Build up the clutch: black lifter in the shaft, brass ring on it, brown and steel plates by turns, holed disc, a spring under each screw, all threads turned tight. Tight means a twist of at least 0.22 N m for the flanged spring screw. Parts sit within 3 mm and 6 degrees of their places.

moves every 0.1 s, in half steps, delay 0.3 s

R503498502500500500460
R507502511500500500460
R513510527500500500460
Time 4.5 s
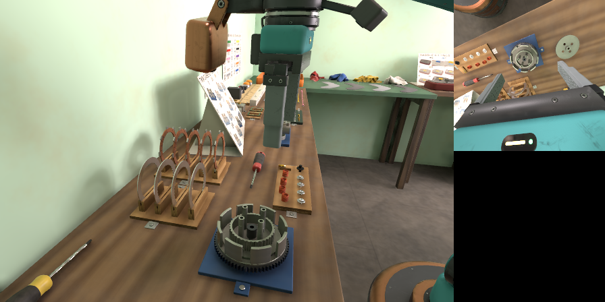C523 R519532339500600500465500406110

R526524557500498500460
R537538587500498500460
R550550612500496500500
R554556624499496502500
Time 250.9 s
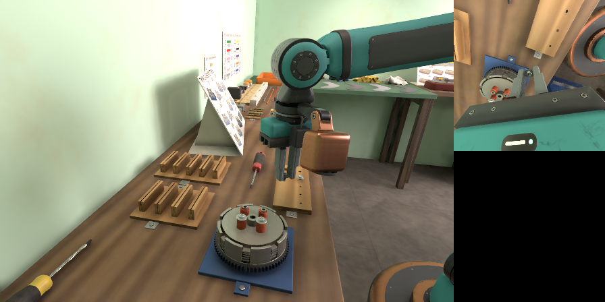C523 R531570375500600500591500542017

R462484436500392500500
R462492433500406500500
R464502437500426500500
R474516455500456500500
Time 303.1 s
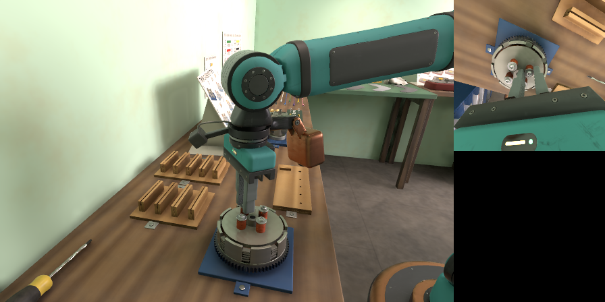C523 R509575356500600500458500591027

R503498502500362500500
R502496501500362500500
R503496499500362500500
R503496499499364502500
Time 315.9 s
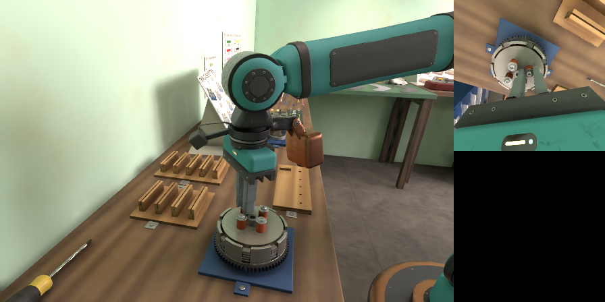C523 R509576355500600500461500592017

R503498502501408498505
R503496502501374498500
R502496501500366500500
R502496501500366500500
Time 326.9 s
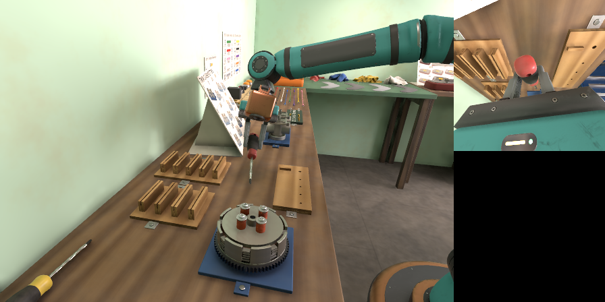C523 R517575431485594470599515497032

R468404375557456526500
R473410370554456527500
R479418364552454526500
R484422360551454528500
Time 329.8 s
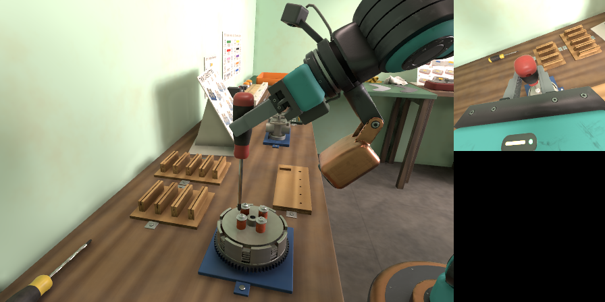C523 R505533348426560529536500593032

R504512500
R504508500
R503504502
R503502502
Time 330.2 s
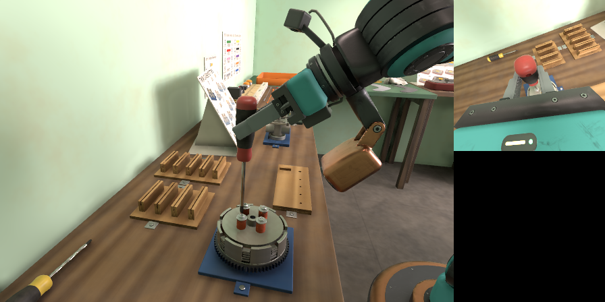C523 R506535348426560529536500593032

hold
R502502501501500498500
hold
hold
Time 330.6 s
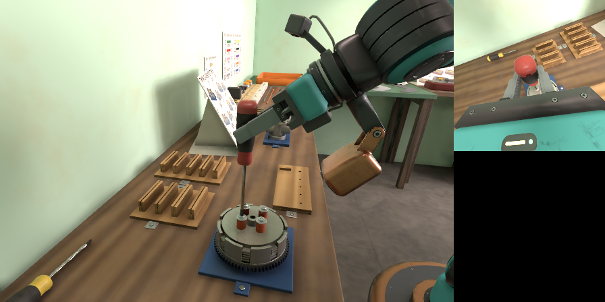C523 R506536348425560528536501593032

hold
R503502502501514498500
R502502504501528498500
R502502504501538498500
R502502504500542500500
R504500505500542500500
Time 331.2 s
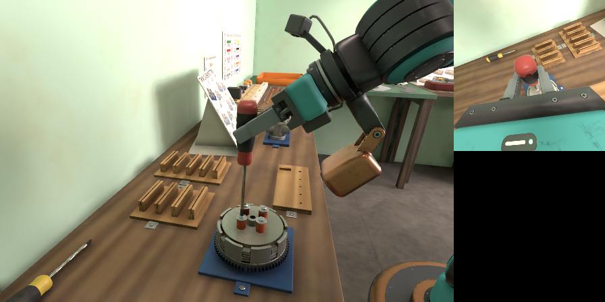C523 R506536348426560531539501592032

R505500503500542500500
R504500505500542500500
R504500505499542502500
R504500505499530502500
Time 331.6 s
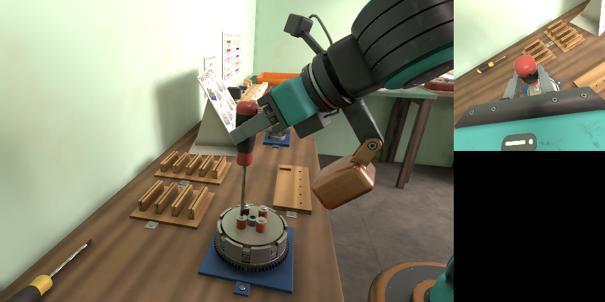C523 R506536348437560548560499580032

R504500505
hold
hold
hold
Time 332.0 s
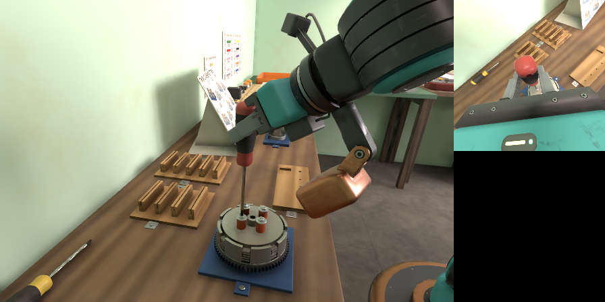C523 R506536348446560559574500568033

R502500504500498500500
R502498504500488500500
R502492504500486500500
R502482501500488500500
R507472500500484500500
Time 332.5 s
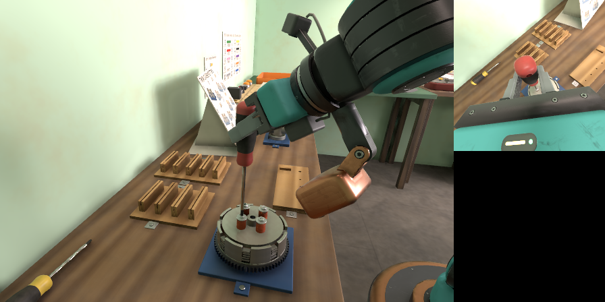C523 R506536348446560558573500568032

R515470498500474500500
R529476495500458500500
R540486490499446502500
R536498487500452500500
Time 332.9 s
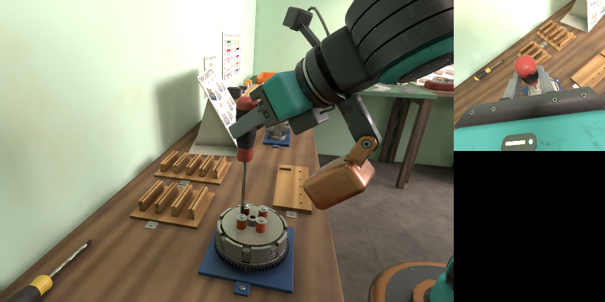C523 R506534348441561553567500575032

R527504491500468500500
R513506494
hold
hold
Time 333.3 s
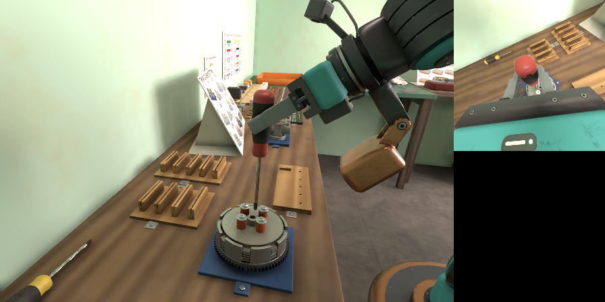C523 R512532347428561534543500590032

hold
R510500504
R513504501
R513510501
R509512501
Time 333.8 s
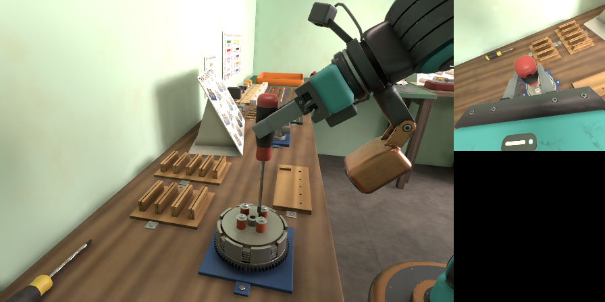C523 R513533346427561532540500592032

R503512502
R503508502
R503504502
R503502502
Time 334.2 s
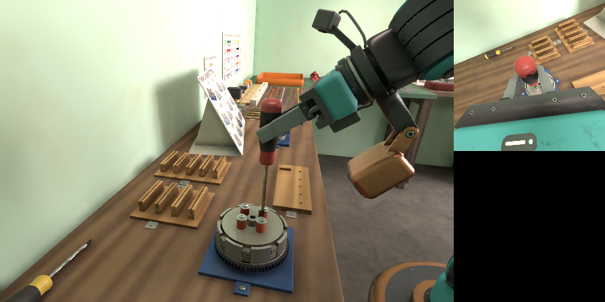C523 R514535346427561532540500592032

hold
R502502501
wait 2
R503502502501512498500
R503502502501526498500
R503502502501536498500
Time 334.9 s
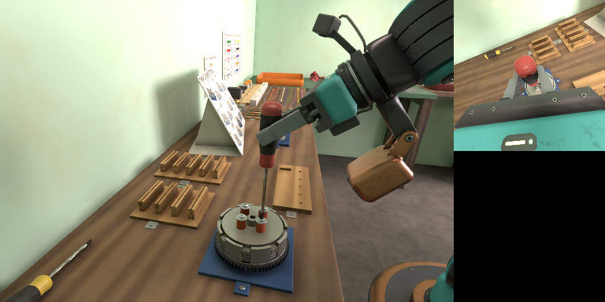C523 R514536346427560532540500592032

R503502502501540498500
R504500505500540500500
R504500505499540502500
R504500505500540500500
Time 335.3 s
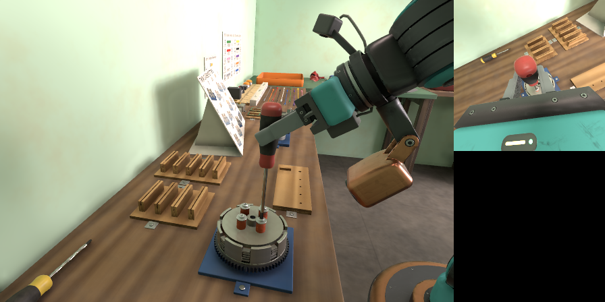C523 R515536346431560540551500586033

R505500503500540500500
R503500502500530500500
hold
R504500505
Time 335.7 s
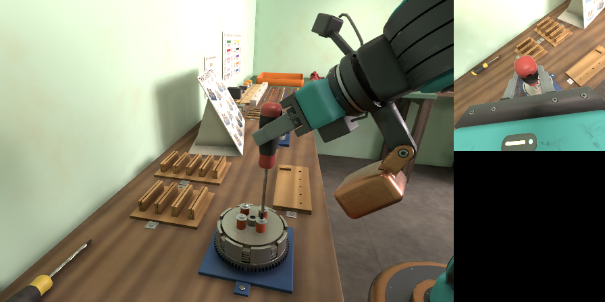C523 R515536346442561555569500573033

R504500505499508502500
hold
hold
R501500503500496500500
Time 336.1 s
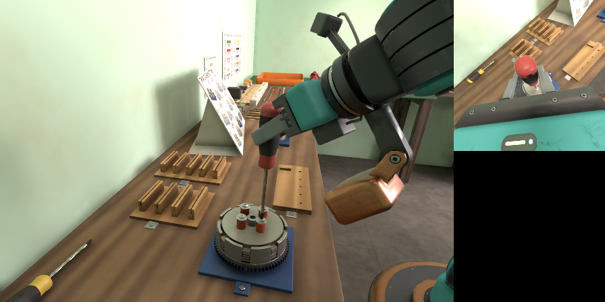C523 R515536346448561560576500565033

R501500503500486500500
R501490503500486500500
R502482504500488500500
R502472511500486500500
